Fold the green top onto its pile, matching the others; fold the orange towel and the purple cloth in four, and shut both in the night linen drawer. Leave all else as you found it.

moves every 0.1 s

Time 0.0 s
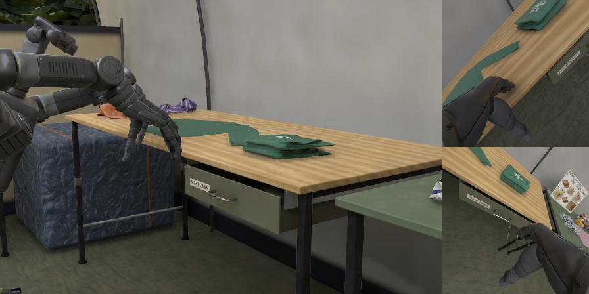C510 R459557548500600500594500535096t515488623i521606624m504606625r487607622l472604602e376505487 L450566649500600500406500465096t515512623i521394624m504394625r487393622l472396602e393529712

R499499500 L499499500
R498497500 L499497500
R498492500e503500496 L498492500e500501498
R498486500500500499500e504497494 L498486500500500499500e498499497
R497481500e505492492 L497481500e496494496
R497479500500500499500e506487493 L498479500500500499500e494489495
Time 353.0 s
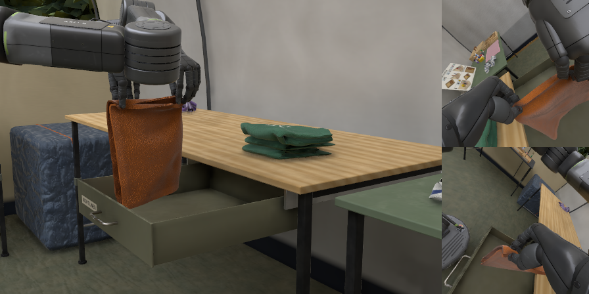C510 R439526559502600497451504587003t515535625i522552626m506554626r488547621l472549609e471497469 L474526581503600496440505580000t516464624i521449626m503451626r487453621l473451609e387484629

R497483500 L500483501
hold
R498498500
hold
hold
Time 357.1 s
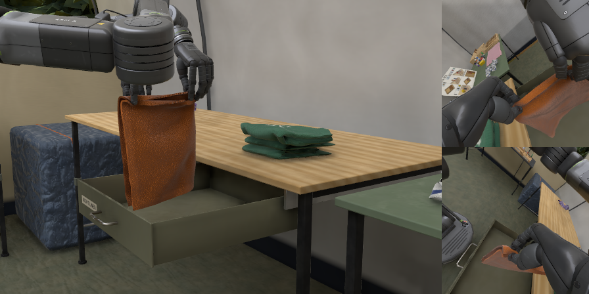C510 R448523548502600496451505587003t515535625i522552626m506554626r488547621l472549609e469496457 L482523570503600496441506580000t516464624i521449626m503451626r487453621l473451609e396483618

R510504485499499500500 L510505485
R508508487 L508508486
R506510488 L507510488
R505511489m499486493e495501485 L506510490
R501512496501500500500 L501511497501500500500
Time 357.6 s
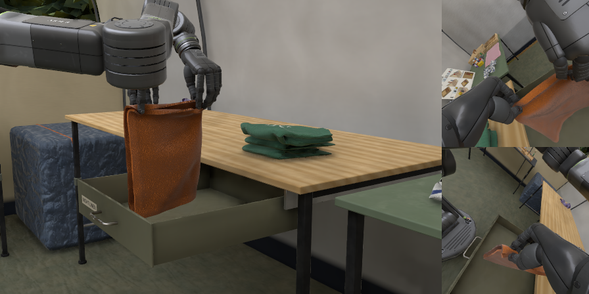C510 R454528540502600495450505587003t515535625i522552626m503553626r488546621l472549609e467497449 L488528562504600496441506581000t516464624i521449626m503451626r487453621l473451609e400485611

R495512505502500500500 L496512506502500501500e499502501
R492512510502500501500 L492512510
R491512511t507546473 L492512511502500501500
R492512510502500501500 L492512511502500501500
R492511510502500501500 L492511510502500501500
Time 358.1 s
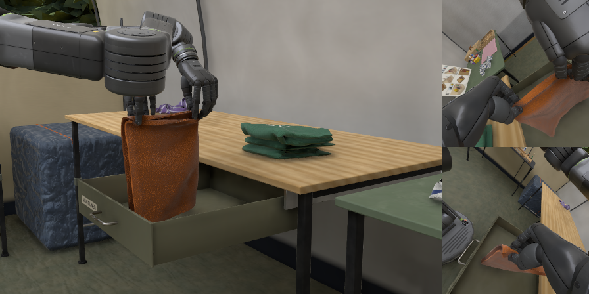C510 R451535545500600499450501587003t515535625i522553626m501553625r488545621l472549609e466501451 L484535567501600499441502581000t516464624i521449626m503451626r487453621l473451609e399487614

R490508513 L491508513
R489505516 L490504515
R488503517 L489502517500500500500
R488502517 L488502517
R488502516 L488502517
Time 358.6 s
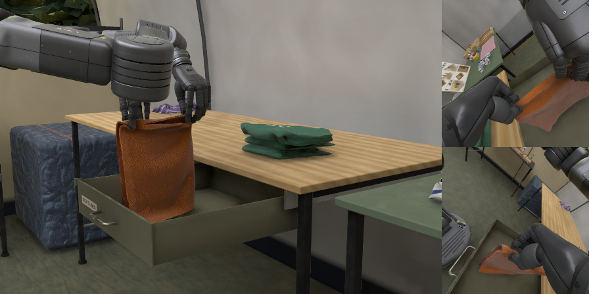C510 R446538553500600499450501587003t515535625i522553626m501553625r488545621l472549609e468503457 L479538575501600500441501581000t516464624i521449626m503451626r487453621l473451609e394489620

R488502516 L488502516e490499513
R488502516 L489502516
R488502517 L489502516
R488503517 L488502516
R488503517 L488502517
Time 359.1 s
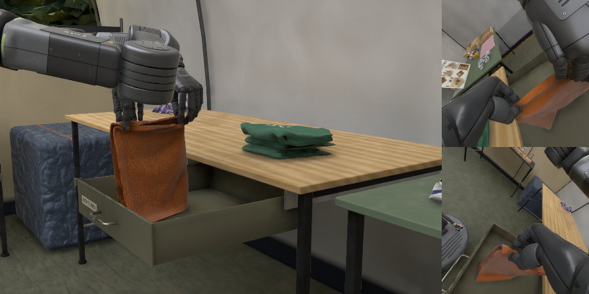C510 R441540560500600499450501587003t515535625i522553626m501553625r488545621l472549609e469505466 L475540582501600500441501581000t516464624i521449626m503451626r487453621l473451609e389490627

R488502516 L488502517
R489502516 L489502516
R489502516e501500518 L489502515
R489503515e501500517 L489503516
R490507514e500503515 L490508514
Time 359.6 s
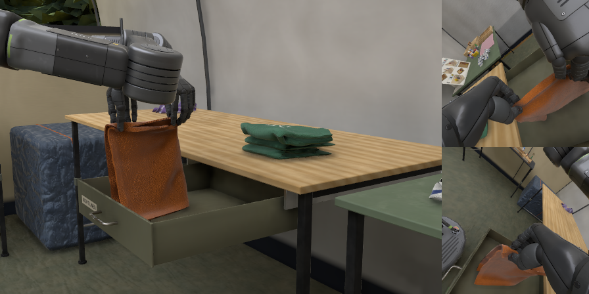C510 R435542569500600499450501587003t515535625i522553626m501553625r488545621l472549609e470506476 L469542591501600500441501581000t516464624i521449626m503451626r487453621l473451609e382492633

R491513512 L491513512
R492516511 L492515511
R491516511 L492515511e493506505
R491515511 L492515511
R491515510 L492516511
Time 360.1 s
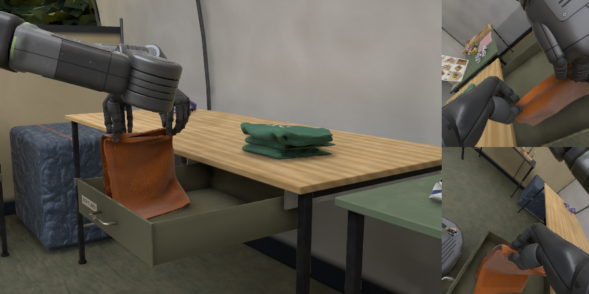C510 R431550575500600499450501587003t515535625i522553626m501553625r488545621l472549609e468510482 L465550597501600500441501581000t516464624i521449626m503451626r487453621l473451609e378495636

R492515510 L492516511
R493516511 L492515511
R492516511 L492515511
R492515510 L493515511
R492515510 L492516511
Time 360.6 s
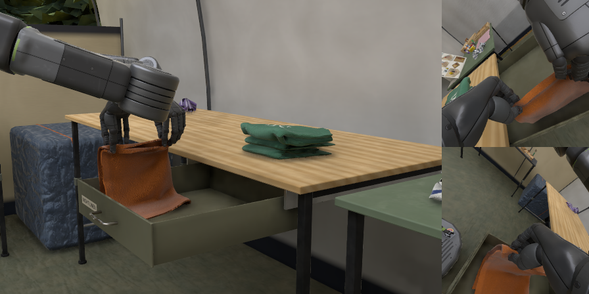C510 R427559581500600499450501587003t515535625i522553626m501553625r488545621l472549609e466515488 L461559603501600499441501581000t516464624i521449626m503451626r487453621l473451609e374500638

R492515510 L493515510
R495509506 L495508506
L498502502
hold
hold
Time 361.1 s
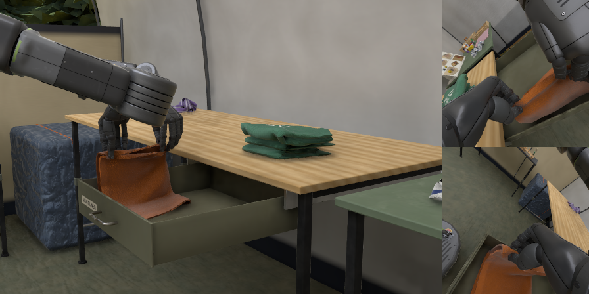C510 R426562584500600499450501587003t515535625i522553626m501553625r488545621l472549609e465518491 L459563605501600500441501581000t516464624i521449626m503451626r487453621l473451609e372503639

hold
hold
hold
L500498499
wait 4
R502489494 L502489495
R504479490 L505479491e507487498
